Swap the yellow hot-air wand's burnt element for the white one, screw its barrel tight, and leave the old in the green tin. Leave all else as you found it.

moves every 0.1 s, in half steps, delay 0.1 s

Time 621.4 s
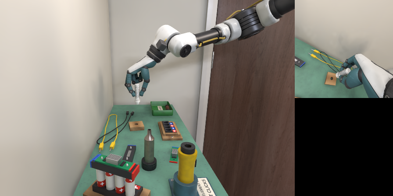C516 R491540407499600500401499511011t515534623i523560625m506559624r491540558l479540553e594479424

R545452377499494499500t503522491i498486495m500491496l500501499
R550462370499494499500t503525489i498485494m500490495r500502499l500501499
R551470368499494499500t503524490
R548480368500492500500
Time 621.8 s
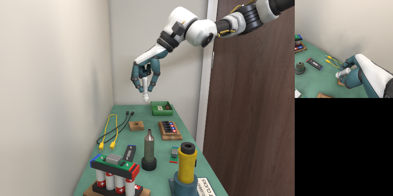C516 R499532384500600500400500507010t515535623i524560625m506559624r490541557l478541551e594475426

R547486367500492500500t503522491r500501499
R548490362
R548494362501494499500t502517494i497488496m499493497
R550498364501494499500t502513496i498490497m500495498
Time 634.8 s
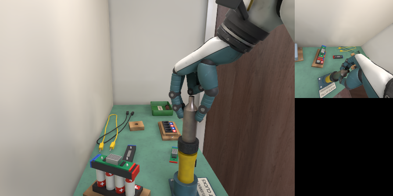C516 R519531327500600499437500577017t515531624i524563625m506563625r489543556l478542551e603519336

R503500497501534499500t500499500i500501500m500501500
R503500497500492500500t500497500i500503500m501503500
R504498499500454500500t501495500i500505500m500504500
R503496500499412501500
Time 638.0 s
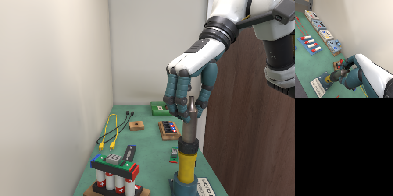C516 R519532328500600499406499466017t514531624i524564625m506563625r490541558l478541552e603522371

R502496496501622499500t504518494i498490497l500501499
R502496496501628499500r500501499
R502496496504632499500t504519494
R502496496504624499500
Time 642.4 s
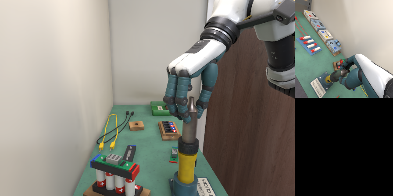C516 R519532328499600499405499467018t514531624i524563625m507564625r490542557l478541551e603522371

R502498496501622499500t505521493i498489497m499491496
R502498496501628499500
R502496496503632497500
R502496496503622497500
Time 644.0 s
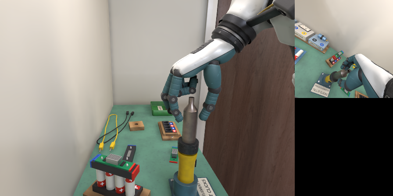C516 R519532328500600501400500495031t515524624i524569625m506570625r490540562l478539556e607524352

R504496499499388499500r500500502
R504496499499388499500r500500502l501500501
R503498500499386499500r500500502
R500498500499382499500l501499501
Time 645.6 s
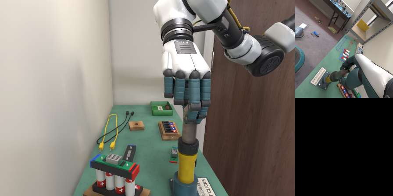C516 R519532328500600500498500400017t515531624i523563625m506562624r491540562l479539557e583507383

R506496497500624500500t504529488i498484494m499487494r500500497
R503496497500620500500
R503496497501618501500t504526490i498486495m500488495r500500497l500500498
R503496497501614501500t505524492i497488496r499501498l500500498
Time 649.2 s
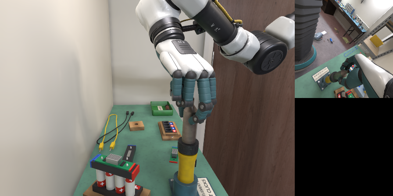C516 R519532327500600500545500410020t515529624i523564625m506563625r490540565l479540559e577504373

R503496497t504532486i498485495m499485493r500500497
R503496497i498486495r500500497l500500498
R503496497501514501500t504530487m499486494l501500498
R504496499501540501500t504528488i498488496m500487494r500500497l501501498
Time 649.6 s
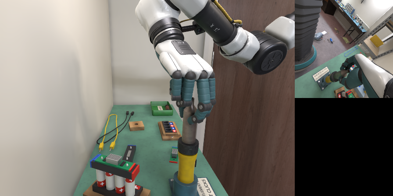C516 R519532328500600500544500410017t515531624i524563625m505562624r491540562l479540556e577504373

R503496500501574501500t503526489m500489495l500501498
R503496500500604500500t503524491i498489497r499500497l500500498
R504496499500620500500t503521492i498491497m500491496r499501497l500500498
R504496499499624501500t502514496i499494498m501494498l500501498
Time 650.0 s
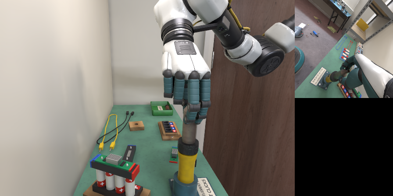C516 R519532328500600501496501400017t515531624i524564625m505563624r490540559l479540553e583507383

R503496497499624501500i499493498l500501498
R503498497499620501500t502517494i499492497m500492496r500501499
R503498497500618500500t503522492i498490497m500489495r500502499l500501499
R503496497503614500500t503525491i498489497m499488495
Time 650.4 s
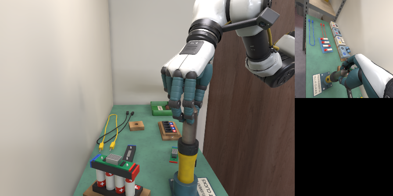C516 R519532328500600499427499432018t515530624i524563625m506563624r490541557l478541551e597515384

R503496497503614500500t504529488i498487495m500487494
R503496497503616500500t504530487i498486495m499486494
R503498497501620499500t504531487i497485494m500485493
R503496497501628499500t504530488i497485495m499485494
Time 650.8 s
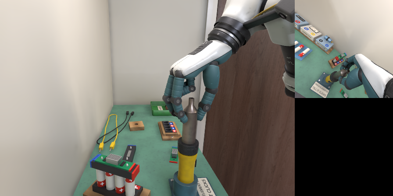C516 R519532328500600499400500499017t515531624i524563625m506563624r490542556l478542551e607524359

R502496496503632497500
R502496496504628499500t504528489i498487496m499487495
R502496496503606500500t503526490m500488495
R503496497503578500500t502517495i499492498m500492497
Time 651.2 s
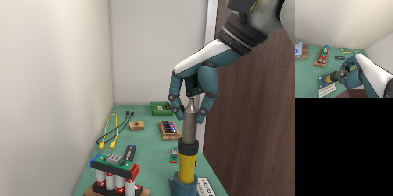C516 R519532327500600500431500572017t515531624i524563625m505563625r490542556l478542551e605520337

R503496497501548499500t501504499i500498499m500498499
R503496497500516497500t500499500i500502500m500501500
R504496499499474499500t500497500i500504500m500503500
R504498499499434499500t501494500i499505500m500505500r500500501l500500501
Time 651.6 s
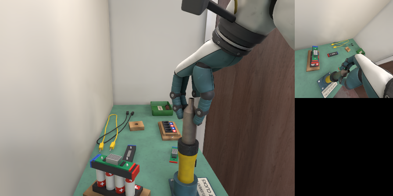C516 R519532327500600500452500588021t514529624i524565625m505564625r490542556l478542551e600516332

R503498500500400500500t501494500i500505500m500505500r500500503l500498504
R504498502500378500500t500497500i500502500m501504500r500499503l500499503
R503496503500370500500m501501500r500498507l501498505
R501496501499370501500l500500503
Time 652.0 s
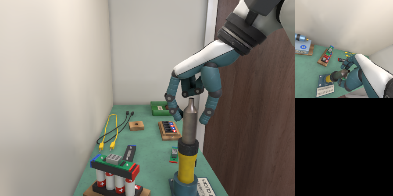C516 R519533327501600500409501541031t515524624i524569625m506570625r490542559l478541554e606521340

R500496500499376501500r500500504l500500503
R501496499499382501500r500500502l500500502
R504496499500386500500r500500502
R504496499500388500500
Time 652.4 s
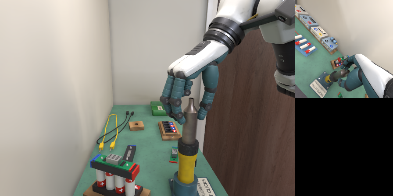C516 R519532328500600501407500464030t515524624i524569625m506569625r490541564l478540558e605523364

R503496497499386499500l501500501
R501496499499382499500
R500496500497380497500l500499501
R499496501499376499500l500499501
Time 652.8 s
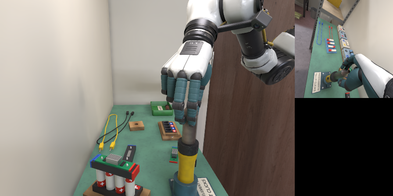C516 R519533327499600501456501410030t515524624i524569625m506569625r490540566l479540559e594514385

R499496499499376499500t500505500i500496500m500496500
R500494497499392499500
R502494496499416499500m500495500
R501494499499448499500t500504500i500496500m500495500
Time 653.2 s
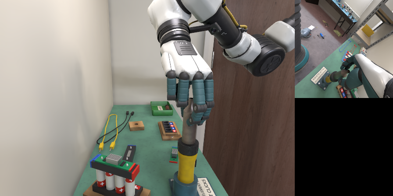C516 R519533328500600500528500404023t515528624i524566625m506566625r490540566l478539560e581506380

R503496500t500499500
R504496502500518500500t501508498i499498500m500498499
R504498502501556501500t502523492i498491497m499491496r500500498l501500498
R504498502503594500500t504536484i497485494m499485492r500500497
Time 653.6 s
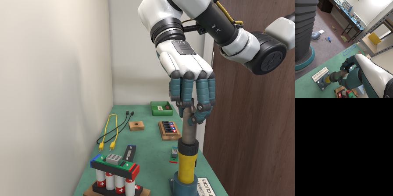C516 R519532327500600500535500406020t515528624i524564625m506563625r490540566l478539560e578504375

R504498502500616500500t505535485i498484494l501500497
R504496499500624500500t506534485i498483493m500484492r500500497l501500497
R506496497499624501500t507532486i498483494r500500497
R504496496499620501500t508530488i497484495m499484493l500500498
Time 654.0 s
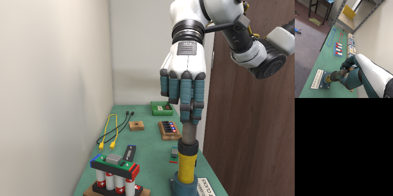C516 R519533328501600500465501406016t512532623i525563625m506563625r490540562l479539556e589509387

R504496496500618503500t508527489i497487495m499485493r500500497l500500498
R503496497501616501500t508524491i497489496m499487494l500500498
R503498497501614499500t507521493i497490497m500489496r500501497l500501498
R503496497501614499500t507519494i497491497m499490496l500501498
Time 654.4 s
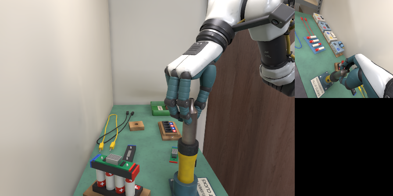C516 R519533328500600499410499456017t513531624i525563625m506563625r490540559l479539553e602520375

R503498497501620499500i498491497m499491496
R503498497503626500500t505517495i498491497m500492497r499501498l500501499
R502498496503630500500t504519494l500501499
R502498496503632500500t504522492i498488496m500491496
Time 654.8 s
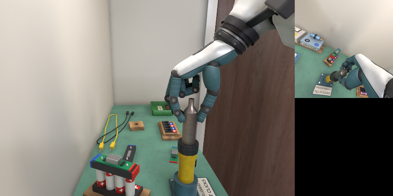C516 R519533328500600499405500531018t515530624i524564625m506562625r490541557l478541552e608524349

R502496496503616500500t504524492m500490496r500502499l500501499
R502496496501592499500t504521493i499490497m500491496r500501500
R502496496501560499500t502509498i499496499m500496499
R503496497500530500500t500499500i500501500m500501500r500499500l500499501
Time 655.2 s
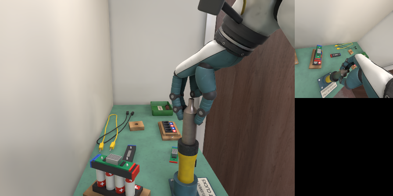C516 R519533327500600499447500585018t514530624i524563625m506563625r490543556l478542551e602518334

R503496497498492504500t501497500i499503500m500503500r500499500
R504496499493456510500t501495500i500505500m500504500
R506496503486420514500t501486500i500515500m500515500r500500503l501499502
R504496507480396517500i500512500m500516499r500499504l501498503
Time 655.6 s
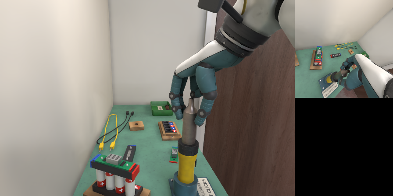C516 R519533327496600496439501579026t515526624i524568625m506567625r490542556l478541552e602518334

R503496509477392516500m500512500r500501505l501499505
R501498507477398514500i500502500m500503500r500499505
R501500504477408508500t500499500r500499504l500500502
R500504503477414502500r500498503l500500502
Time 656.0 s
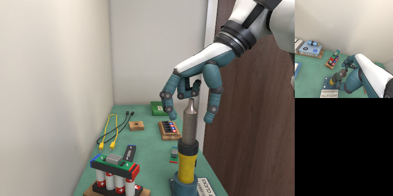C516 R519533328495598479403500524049t515515624i524578625m506580625r490541562l478539556e610525356

R499508501479416498500m500499500r500500502
R497512500479418495500r500500502
R496516501479418492500l501500502
R493520501480418491500
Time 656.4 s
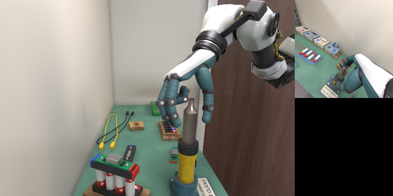C516 R519535328511594468405500470049t515515624i524579625m506579625r490540565l478539558e604517389

R491522503485418490500
R489524500490414493500
R490528496496408496500
R493528490496406498500
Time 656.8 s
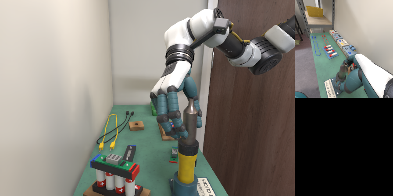C516 R519540328533590472434501425049t515515624i524578625m506579625r490540566l479539559e592507396

R497528489497408500500
R499526490500412500500
R502522493501418501500
R502516493501426501500t500501500i500499500m500499500
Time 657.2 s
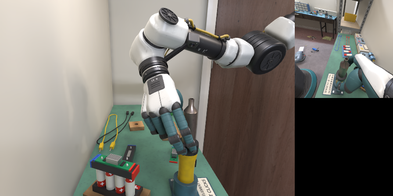C516 R518546328544590494487500401049t515515624i524578625m506579625r490540566l479539559e577504374

R504508496501446501500t500512500i500488500m500488500
R506502497500466500500
R506498500500484500500t500511500i500488500m500488500
Rt501507499i499497499m500498499
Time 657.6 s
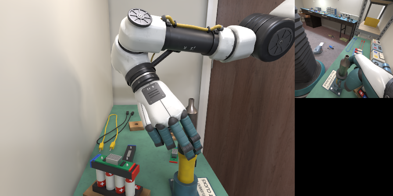C516 R518548327544590508519500402034t515521625i524571626m506570626r490540566l479539559e568495357

R504498502501498501500t502523493i498489497m500492496r500501498l500500498
Rt504538486i497482494m500485493r500500497
Rt504539483i498479493m499482492l501500497
Rt504540483i498476492m499479492r500500497
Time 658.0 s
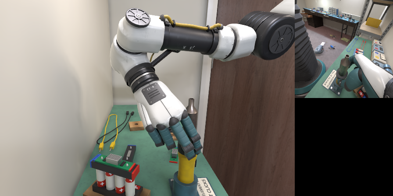C516 R518548327543590509520500402031t515524624i523570626m506570625r490540564l479539558e567494356

Rr500500497l501501498
R506498500r500500497l500500498
Rt505540483r500500497l500500498
hold
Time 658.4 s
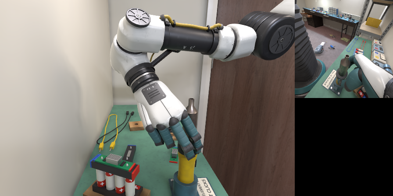C516 R518548327543590509520500402031t514524624i525570625m506569625r490540561l479540555e567494356

Rr500501497l500501498
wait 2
R506498503500516500500r499501498l500501498
R504500504500534500500
R504500507500554500500
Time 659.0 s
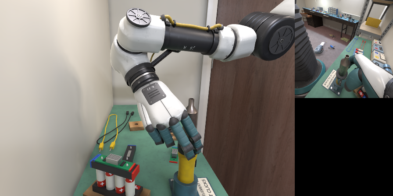C516 R518548327543590508518500402031t514524624i525569625m506569625r490541557l479541552e568495357

R505500509500566500500t506540483r500502499
R507500507500572500500
R507500507500576500500
R508500506500576500500
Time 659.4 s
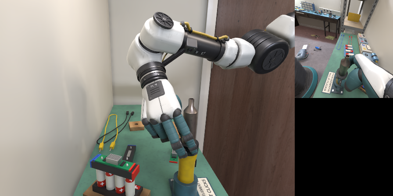C516 R518548328543590492480500402031t514524624i526570625m506569625r490543556l478541551e577504373

R508498506499572499500
R508498503499558499500
R507500502499540499500
R507500502500530500500t509539483i495476492m499478491
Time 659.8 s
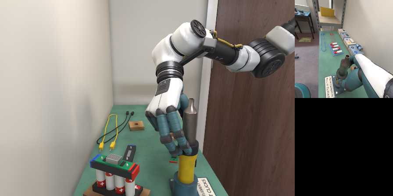C516 R518548328535590474440500420030t512524624i526570625m506570626r490543556l478541551e589509389

R506500500500526500500
R506500500499526501500t511539483m499478490
R504500502499526501500
R501496499500494500500
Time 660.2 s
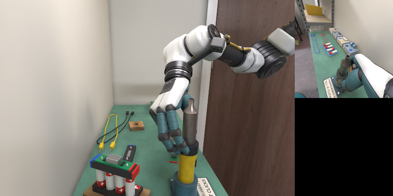C516 R519548328530590468427500432030t511525624i525570626m506570626r490543556l478541551e594510393

Rt512539483
hold
hold
hold
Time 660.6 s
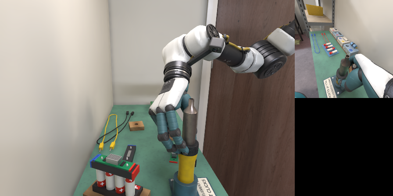C516 R518548328531590469429500429031t514524624i525570626m506570625r490543556l478541551e593510393

R504498499500510500500
R504500499500520500500
R506500500499526501500
R506500500499526501500
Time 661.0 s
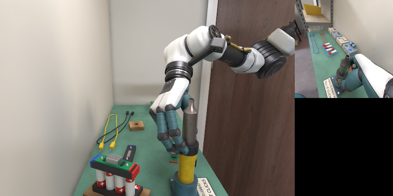C516 R519548328530590468426500433031t513524624i525570626m506570625r490543556l478541551e595510394

R504500499500526500500t512540483i496475491
R504500499500526500500
R504500499500522500500
R504500499500516500500
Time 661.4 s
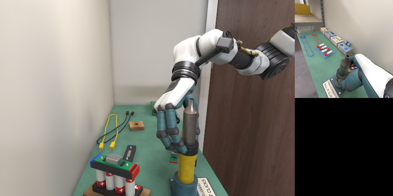C516 R519548328524590464417500445031t512524624i525570626m507570625r490543556l478541551e599512396

R500498497500494500500
Rt516539483m499477490
hold
hold
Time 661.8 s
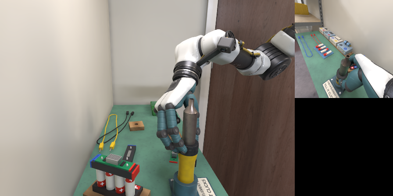C516 R519548328524590464417500444031t512524624i525570626m507571625r490543556l478541551e599512396

R503496497
Rt508521494i497487496m498488496
Rt499500500i500499500m500499500
Rt500498500i500502500m500502500
Rt501496500i500504500m501504500
Rt502495500i499505500m500505500r500499502l500499501
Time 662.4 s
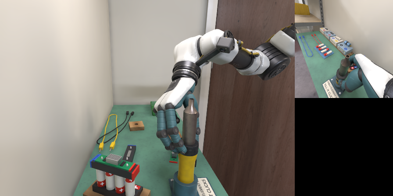C516 R519548328524590464417500444034t511522624i525571626m508572626r490543556l478541551e599512396

Rt503496500m499504499r500497503l501497503
R501480499t502489500i499511499m499512499r500499505l500498505
R502448496t502479500i499521499m499522499r500499503
R503410494504512504500t501472499i499526499m499528500r500500506l500500502
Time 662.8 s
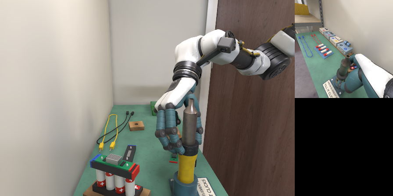C516 R519547328524590463416500445047t514516624i524577626m507579625r490541559l479539554e599511396

R504380493514530512500r500499505l501500502
R509370495521546516500t500488499r500499505
R510368493524554519500i500504499r500500502
R520388500525556518500t500499500r500500501l500500502
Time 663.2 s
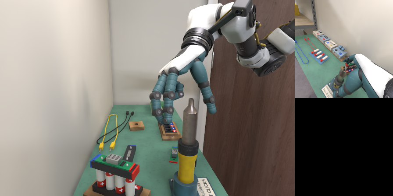C516 R519528328513593467409498459096t515489623i523603625m506606625r490540565l479539557e597509398

R539414512525556515500
R563448528527554511500l500500502
R584472542528552509500
R595490550528550506500
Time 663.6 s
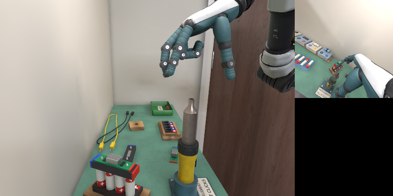C516 R524512330493598480401492492096t515488623i524606624m506606625r490540566l479539559e601520376

R594496549527546502500
R580500540524538499500
R549500522517522498500
hold
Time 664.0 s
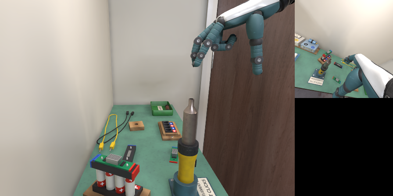C516 R540510340487599499403488521096t515488623i524606624m506606625r490540566l479539559e617526351

R503500500504502499500
hold
hold
hold
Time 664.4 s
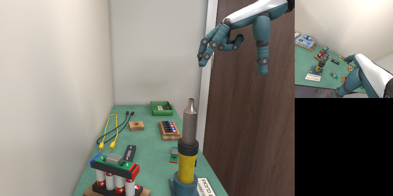C516 R543511342488599503404488525096t515488623i524606624m506606625r490540566l479539559e620526347

hold
hold
R500498497
hold
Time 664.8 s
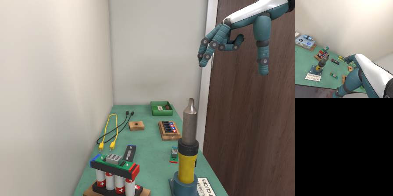C516 R543511341488599503404488524096t515488623i524606624m506606625r490540566l479539559e620526347

hold
hold
R502496496
hold
hold
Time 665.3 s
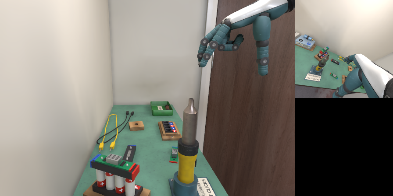C516 R543511341488599503404488524096t515488623i524606624m506606625r490540566l479539559e620526346

R501498499
hold
hold
hold
